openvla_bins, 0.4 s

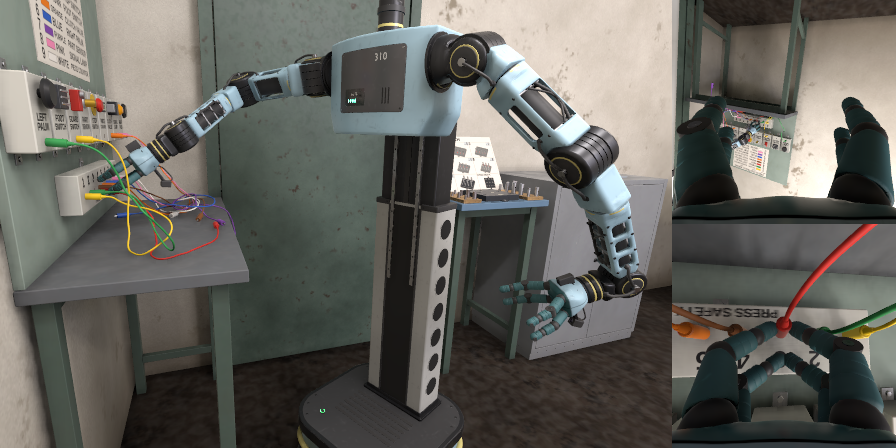R -580 -101 973, -77 60 -23, 44 23 -87, 9, tips 19 -13 129, 19 12 129, -19 6 127, -19 -6 127. L 406 192 847, -93 35 11, 2 36 -93, 112, tips 19 66 131, 19 -66 131, -19 -66 131, -19 66 131. Base. Camera 1101, 2 -97 -24

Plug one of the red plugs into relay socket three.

126 127 128 120 122 151 0 128 129 128 128 127 128 128 127 128 128 129 128 128 128 128 128 128 128 255 128 128 128 128 128 128 128 128 128 128 128 128 128 128 128
